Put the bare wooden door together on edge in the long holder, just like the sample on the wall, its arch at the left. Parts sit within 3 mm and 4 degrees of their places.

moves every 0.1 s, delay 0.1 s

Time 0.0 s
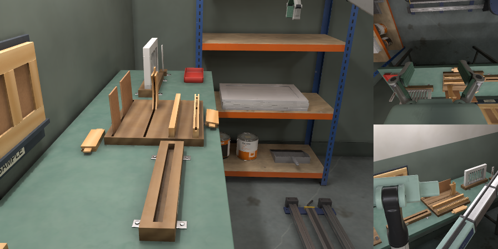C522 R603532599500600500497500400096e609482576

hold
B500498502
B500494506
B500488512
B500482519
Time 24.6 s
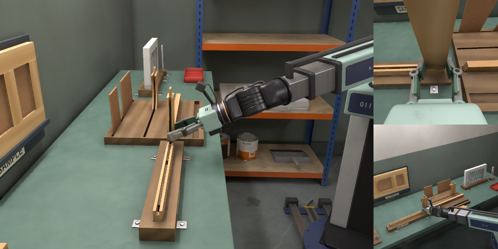C522 R493598475408540502503500600044e567570483

R500502500500500500516
hold
hold
hold
hold
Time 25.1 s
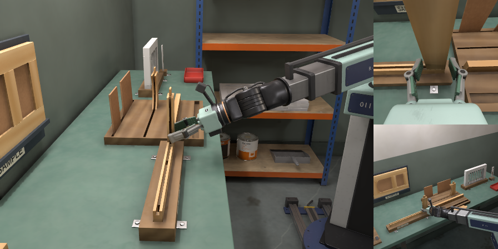C522 R493598475408540502502500600061e567570483

hold
R511490502499501499500
R522481505497502497494
R532480519492508493500
R537485535486514489487
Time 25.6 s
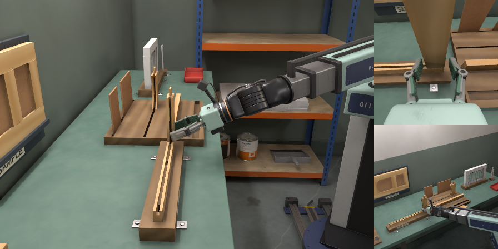C522 R496595476409542503504502600061e572565484

R537492550480519485500
R538497558477523483492
R537500563475524481500
R537502564475525480493
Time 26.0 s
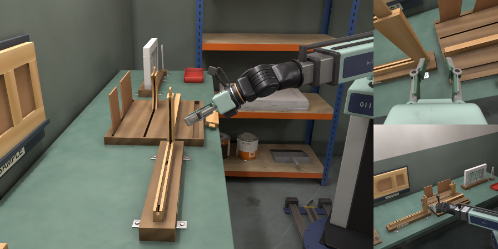C522 R508592491419557510526520594040e578556496

R535503565474526480500
R533504566474526480497
R528505567474526480500
R524506569474526479500
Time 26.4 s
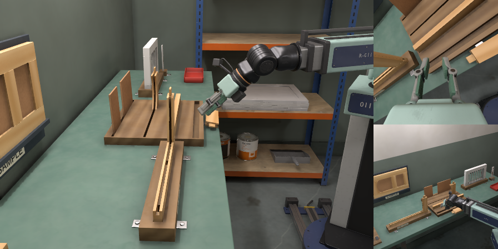C522 R519593513437577512557536574030e579548513

R519507570474526479500
R515508571474527479500
R510509571474526480500
R506510571474526480500
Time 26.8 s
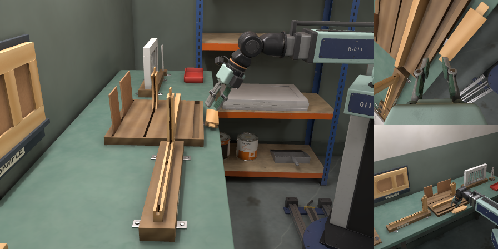C522 R525595535458591502583537543030e572544536

R504511571475526480500
R503511570476525480500
R502509561479521483500
R502507548483517486500
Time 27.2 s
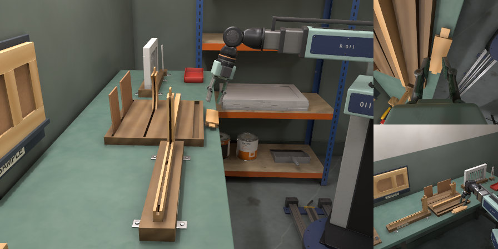C522 R526599557477596484597524508030e562545563

R501504530489511491500
R501502516
R500501506
hold
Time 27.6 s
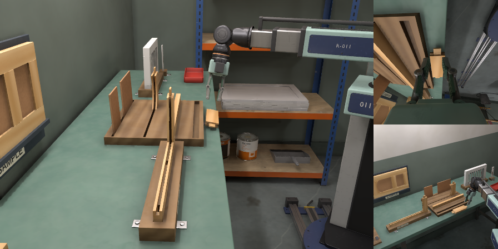C522 R527600567484595475599515494030e559546573

hold
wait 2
R500511500
R499520499501500501500
R498527499
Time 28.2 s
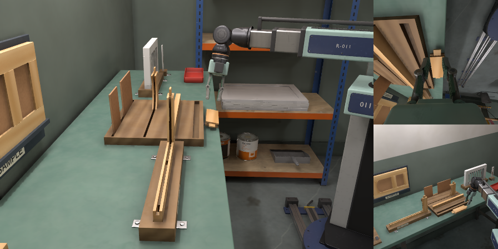C522 R526602567485596475599514494030e559548573

R498526499
R499523500501500501500
R499519500
R499512500
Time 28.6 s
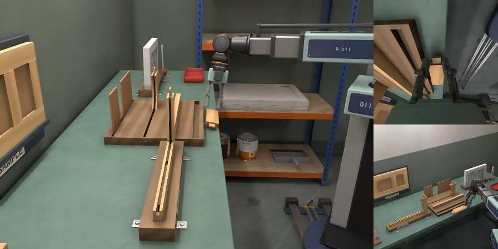C522 R526610567484596476599515494030e559555572

hold
hold
R500501500500500500470
hold
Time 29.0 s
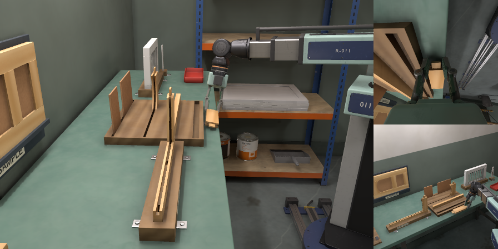C522 R526612567483596476599516494030e559556572

hold
hold
R500499500
R500494500
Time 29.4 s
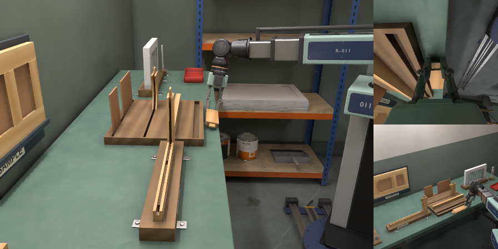C522 R526612567483596476599516494021e559556572

R500488500
R501481499
R501478499
R500475500
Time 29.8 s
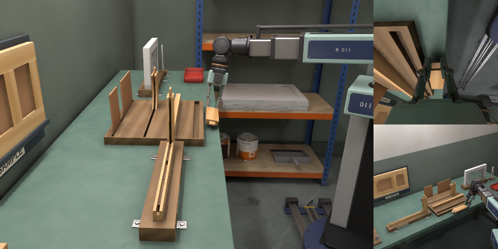C522 R526608567483596476599516494021e559552572

R500476500
R500483500
R500490500
hold
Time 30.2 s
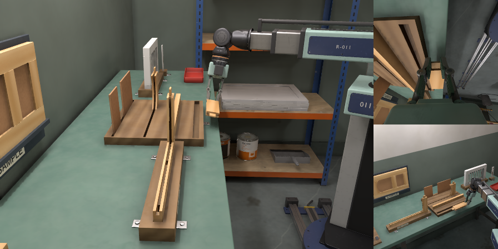C522 R526601567483596476599516494021e559547572

hold
hold
hold
R498493486504496503500
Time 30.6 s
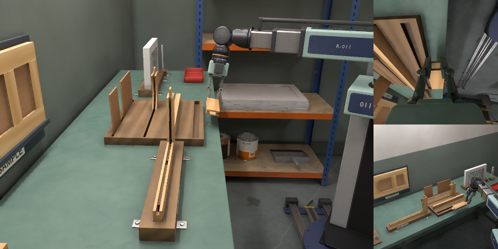C522 R526601567483596476599516494021e559547572

R495485471509492507500
R493477454514488511500
R492472444517486514500
R491469438518484515500
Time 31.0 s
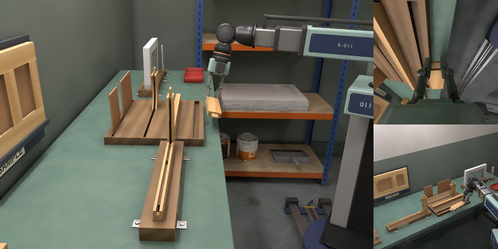C522 R524595555476596486597525507021e562542557

R490468436519483516500
R490467435519483516500
R490467435520483516500
R490467434520483516500
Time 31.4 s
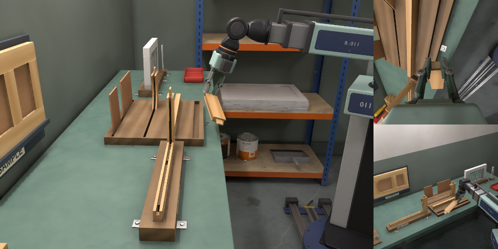C522 R521585535461592501588536531021e568535533

R490466434520483516500
R490467434519483516500
R490466433519483516500
R490466433519483516500
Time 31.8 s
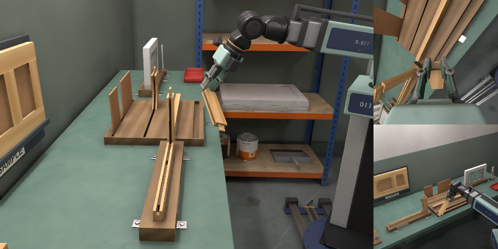C522 R518574514445582512573541555021e574531511

R490466433520483516500
R490467433520483516500
R489468433520483516500
R486470433520482516500
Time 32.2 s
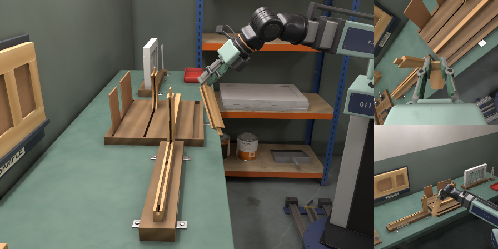C522 R515564492429568517554537576021e578529491

R482473432520482516500
R476478432521482516500
R471483432521482516500
R466489434521482516500
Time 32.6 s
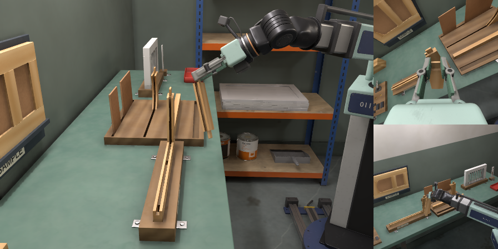C522 R508556471415550516532525592021e578531474

R462493436520482516500
R462497439519483515500
R464501444517485514500
R473508458513489510500
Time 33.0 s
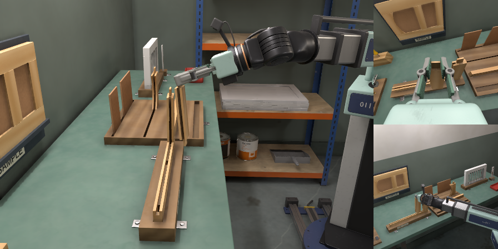C522 R496554451406532508511507599021e570538460

R482515473508492507500
R492514486
hold
R499504498501499500500
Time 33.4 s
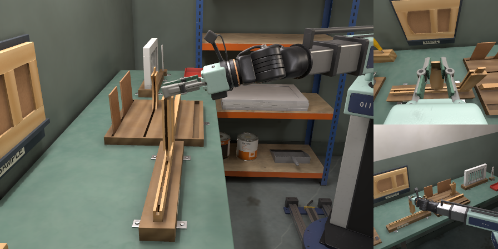C522 R492558444403526504504501600021e567544456

hold
hold
hold
hold
R500504501
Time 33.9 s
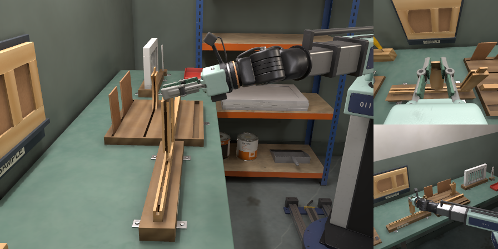C522 R491559444403526504504500600021e567544456

R499509501
R499513501
R500514500
R500513500
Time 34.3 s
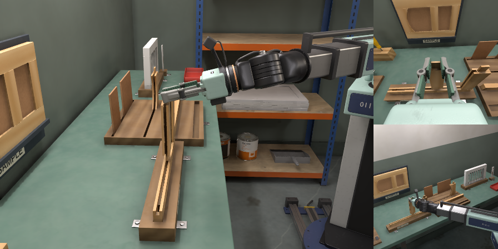C522 R491562444403526504504500600021e567547456

R500513500
R500512500
R500510500
R500506500
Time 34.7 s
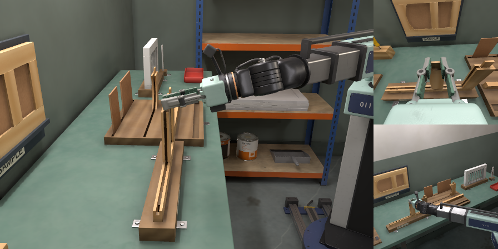C522 R491566444403526503504501600021e567550456

hold
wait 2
R500503500500500500518
hold
hold
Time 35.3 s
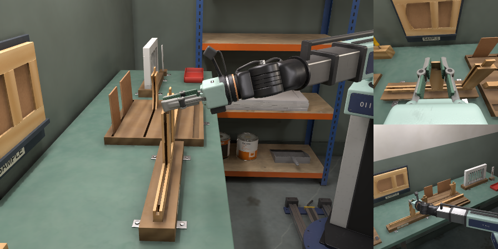C522 R491566444403525503504500600022e567551456

hold
hold
hold
hold
hold
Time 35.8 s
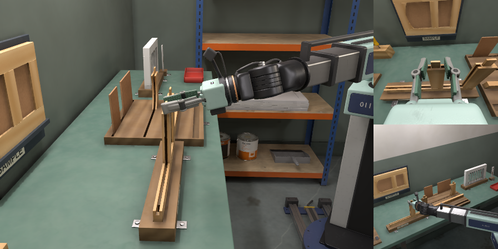C522 R491567444403525503504500600039e567551456

R509489501500501499500
R517479505499502498500
R516470520495507495500
R508468537490512491500
R497472553487516488500
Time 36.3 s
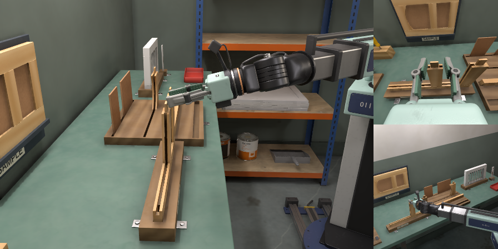C522 R495560447404529507508503600039e570543459

R491478562485519486500
R488487567484520485500
R486494569484520485500
R486499570484520485500
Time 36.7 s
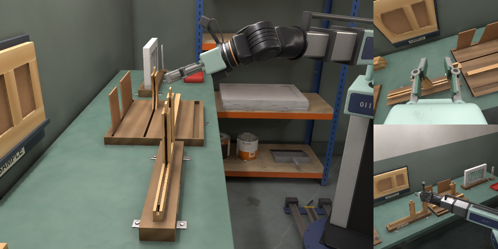C522 R492554467413545519529516594039e562530470

R486501571484521485500
R486501571484521485500
R486501571484521485500
R486501570484520485500
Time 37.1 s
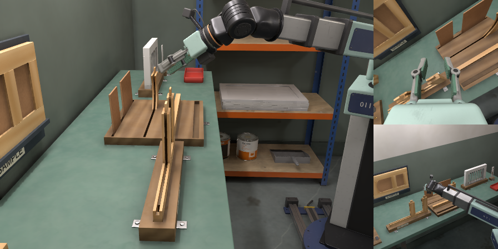C522 R488554490427563528553525581039e550522485

R486501570484520485500
R486501570484520485500
R486501570484521485500
R486501570484521484500
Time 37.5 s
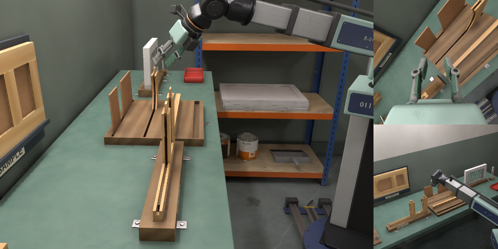C522 R483554512445579529573528562039e536514503

R486501570484521484500
R486501570484520485500
R486503570484520485500
R486507569484520485500
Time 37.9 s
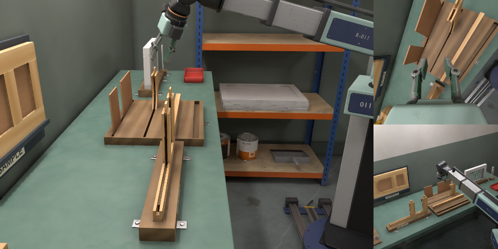C522 R478555534466591524589523539039e520508525

R486512568484521484500
R487517567484521484500
R487520565484520485500
R489521557486518487500
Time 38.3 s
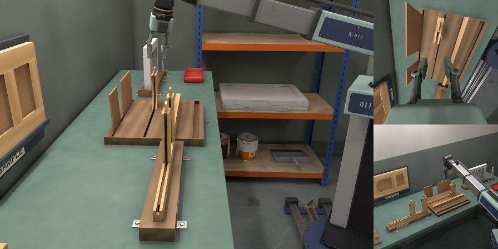C522 R474559556487598512598511514039e503509550

R491519546488515489500
R494514530492510492500
hold
hold
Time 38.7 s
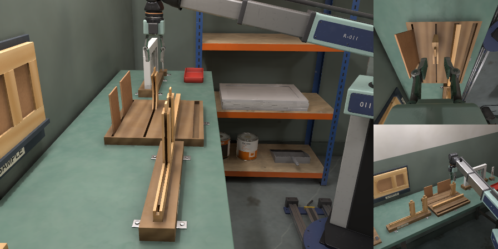C522 R471564570500600500600500498039e495512566

hold
hold
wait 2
R500511500
R500523500
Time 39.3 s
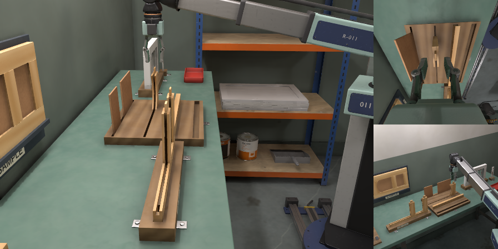C522 R471565571501600500600499497039e494513566

R500534500500500501500
R500538500
R500536500501500501500
R500531500
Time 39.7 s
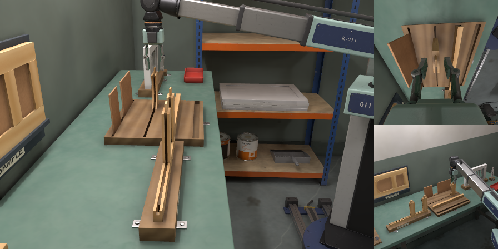C522 R471575571500600500600500497039e495523566

R500525500
R500520500
R500513500
R500507500
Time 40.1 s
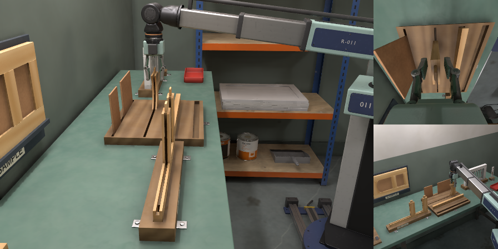C522 R471583571500600500600500497039e495529566

R500503500
R500501500500500500461
hold
hold
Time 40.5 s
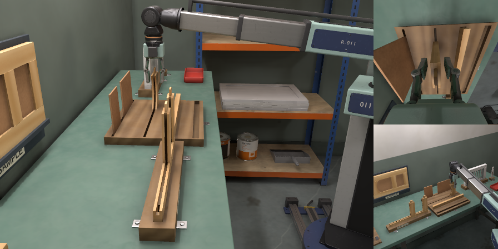C522 R471584571500600500600500497037e495530566

hold
hold
hold
R500499500
R500494500
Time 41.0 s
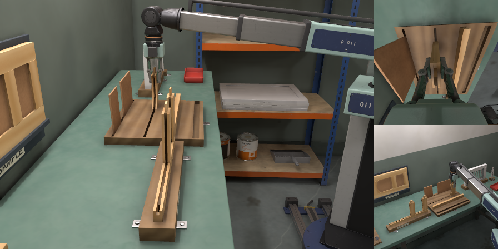C522 R471584571500600500600500497017e495530566

R500488500
R500482500
R500477500
R500475500
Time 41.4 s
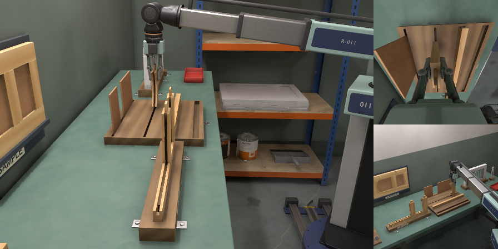C522 R471580571500600500600500497017e495526566

R500475500
R500483500
R500490500
hold
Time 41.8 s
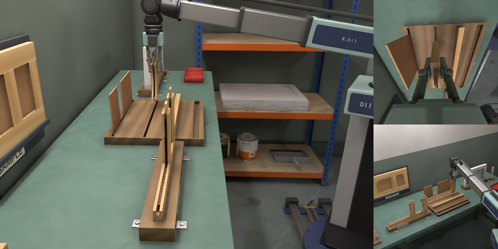C522 R471574571500600500600500497017e495520566

hold
hold
hold
R499498485500508500500
R497496468500516500500
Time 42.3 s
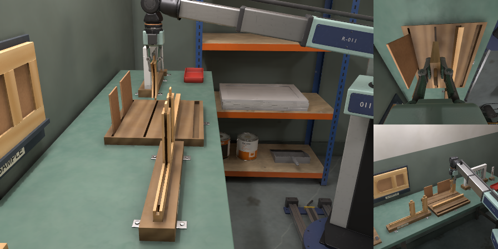C522 R471573571500600500600500497017e495520565

R496494449500526500500
R495493436500532500500
R495493429500536500500
R494492426500538500500
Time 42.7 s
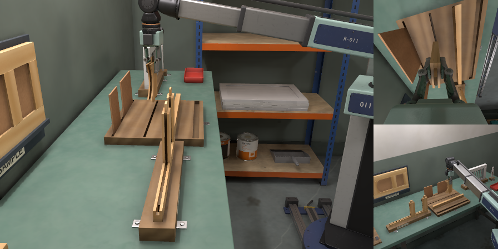C522 R469571555500600501595500469017e494518549

R494492425500538500500
R494492425499539500500
R494492424499539501500
R494492424499539501500
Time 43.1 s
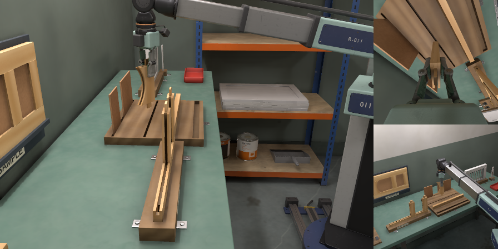C522 R468569531500600501574500433017e492516528

R495491424500539500500
R495492424500539500500
R496492424500539500500
R498493424499539500500
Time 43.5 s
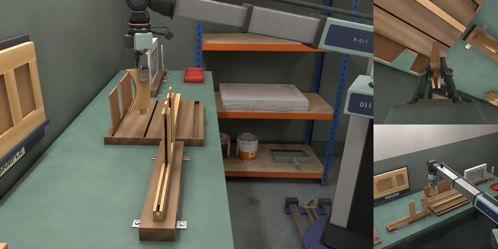C522 R466566507500600501539501408017e490514506

R501494424499539500500
R505495424499539500500
R508496424500539500500
R512497425500539500500
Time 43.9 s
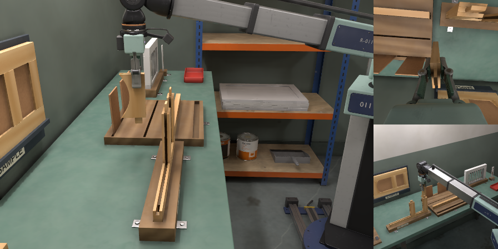C522 R466565482500600501497501400017e491512485

R514498425500539500500
R517499426500539500500
R518500426500539500500
R519500426499539500500
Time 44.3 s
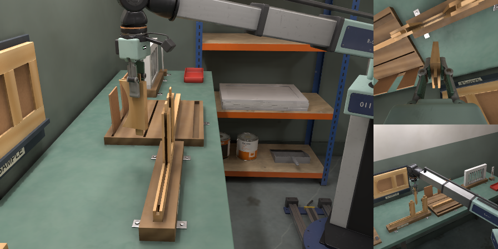C522 R471564458501600501456501410017e495512463

R520500426499539501500
R520499426499539501500
R520499426500539500500
R519500426500539500500
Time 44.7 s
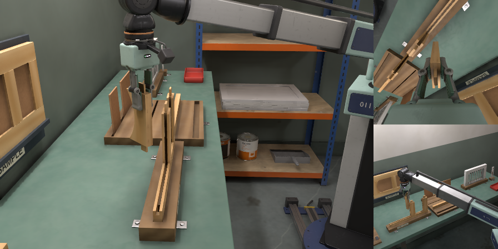C522 R477564435500600500422500437017e500512442

R519500426500539500500
R519500427500538500500
R519500432499536500500
R517502439499532500500
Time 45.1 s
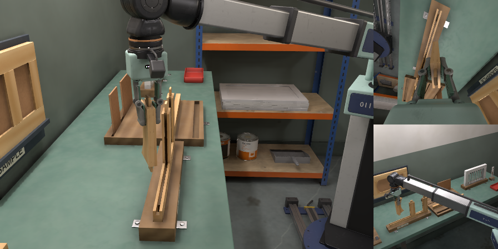C522 R484564411501600501403501475017e505512421

R513509454499524500500
R508515470500516500500
R504514485500509500500
hold
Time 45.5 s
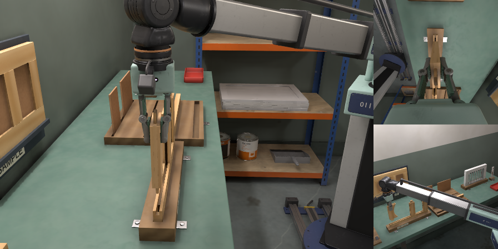C522 R488567397501600500400501501017e508515411

hold
hold
hold
hold
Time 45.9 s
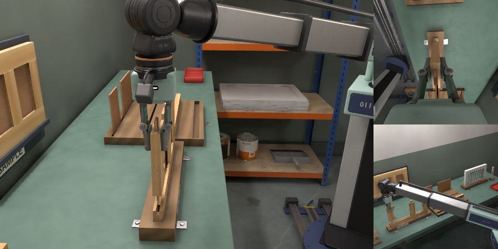C522 R488569396500600500400500503017e508515410

hold
R500504499
R500508498
R500511498
R500511498
R500511499
